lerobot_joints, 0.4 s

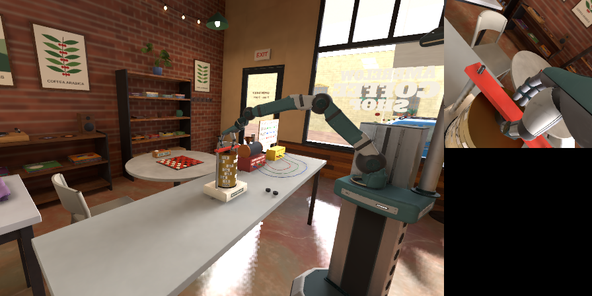R joints 58 37 70 35 1, 443 -591 292, 3 -1 -100, 51 -86 3, 43, tips 15 17 124, 21 76 125, 4 75 125. Torso joints 594. Base. Camera 1090 364 550, -52 -82 -22, -85 53 4
{"j1.pos": 58.4, "j2.pos": 37.3, "j3.pos": 69.7, "j4.pos": 34.5, "j5.pos": 1.5, "grip.pos": 45, "thumb_x.pos": 15.2, "thumb_y.pos": 17.3, "thumb_z.pos": 124.2, "index_x.pos": 21.1, "index_y.pos": 75.9, "index_z.pos": 125.4, "middle_x.pos": 4.1, "middle_y.pos": 74.8, "middle_z.pos": 124.9, "t1.pos": 594.4, "forward.pos": 0.0, "left.pos": 0.0, "turn_left.pos": 0.0}

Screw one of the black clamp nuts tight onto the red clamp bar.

{"j1.pos": 58.5, "j2.pos": 34.9, "j3.pos": 66.8, "j4.pos": 40.9, "j5.pos": 0.4, "grip.pos": 44, "thumb_x.pos": 15.0, "thumb_y.pos": 17.9, "thumb_z.pos": 124.2, "index_x.pos": 21.0, "index_y.pos": 76.0, "index_z.pos": 125.7, "middle_x.pos": 4.3, "middle_y.pos": 75.0, "middle_z.pos": 125.0, "t1.pos": 594.5, "forward.pos": -0.1, "left.pos": 0.0, "turn_left.pos": 0.0}
